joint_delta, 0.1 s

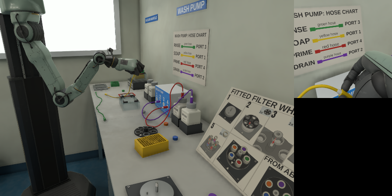R joints -46 15 126 18 -75 39, 409 512 252, -17 74 -65, 88 41 24, 2, tips 22 40 129, 25 68 130, 8 54 75, -14 52 67. Torso joints 685. Base. Camera 1403 -246 458, -74 61 -29, 64 77 -1

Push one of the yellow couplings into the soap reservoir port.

R491498497491513513498t502507497i501494498m500500500r500500500 B500500500
